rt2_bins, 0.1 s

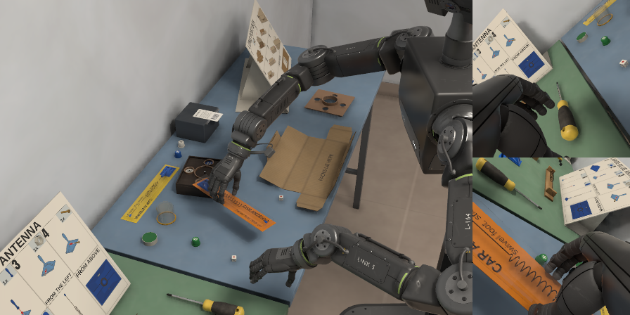R 564 -73 879, 6 7 -100, 66 74 9, 39, tips 13 14 105, 17 65 105, 3 65 105, -11 64 102, -23 61 92. L 455 247 907, 16 -5 -99, -95 26 -17, 62, tips 12 -2 104, 18 -77 105, 3 -77 105, -11 -77 102, -23 -78 90. Base. Camera 502 1155 1920, 2 -80 -60, -100 -1 -3

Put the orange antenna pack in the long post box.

0 116 117 130 128 128 115 180 128 128 128 128 128 128 128 128 128 128 128 128 128 128 128 128 128 128 128 128 128 57 128 128 128 128 128 128 128 128 128 128 128 128 128 128 128 128 128 128
